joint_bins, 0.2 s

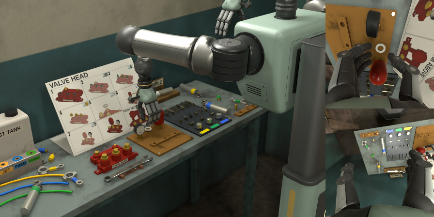R joints 152 35 -133 110 -74 44 62, 476 -243 395, 0 0 -100, 0 100 0, 126, tips 0 -75 145, 23 74 147, 0 74 147, -23 74 147. L joints 95 22 -117 79 -68 11 -29, 582 156 62, -5 0 -100, 100 5 -5, 38, tips 0 29 145, 23 -27 147, 0 -27 147, -23 -27 147. Torso joints 783. Base. Camera -693 1106 873, 70 -57 -43, -64 -77 -3

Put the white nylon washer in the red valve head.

128 128 128 128 128 128 128 255 128 128 128 128 128 128 128 128 128 128 128 128 125 126 127 124 130 127 127 76 128 128 128 128 128 128 128 128 128 128 128 128 128 128 128 128
